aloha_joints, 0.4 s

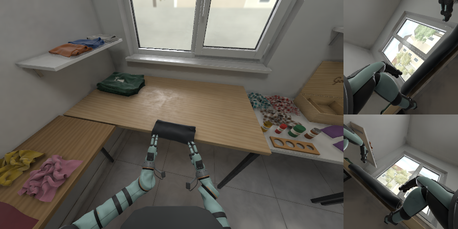R joints -15 -8 -11 95 -37 32 10, 426 -101 849, 89 22 -39, 38 9 92, 68, tips 13 -2 104, 17 77 107, 4 81 105. L joints 9 19 -48 88 -89 -58 136, 469 89 848, 92 -9 -39, -39 4 -92, 70, tips 13 2 104, 17 -80 107, 3 -81 105. Torso joints 291. Base. Head 0 40. Camera 115 1 1423, 71 0 -70, 0 -100 0
[0.164, 0.339, -0.838, 1.539, -1.553, -1.011, 2.377, 0.86, 0.013, 0.002, 0.104, 0.017, -0.080, 0.107, 0.003, -0.081, 0.105, -0.262, -0.143, -0.184, 1.658, -0.638, 0.551, 0.178, 0.85, 0.013, -0.002, 0.104, 0.017, 0.077, 0.107, 0.004, 0.081, 0.105, 0.291, 0.000, 0.000, 0.000, 0.000, 0.700]

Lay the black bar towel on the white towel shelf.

[0.265, 0.300, -0.837, 1.383, -1.621, -1.078, 2.529, 0.87, 0.013, 0.002, 0.104, 0.018, -0.083, 0.105, 0.003, -0.081, 0.105, -0.125, -0.126, -0.179, 1.514, -0.484, 0.653, -0.006, 0.85, 0.013, -0.002, 0.104, 0.017, 0.081, 0.105, 0.004, 0.081, 0.105, 0.291, 0.000, 0.000, 0.000, 0.000, 0.700]
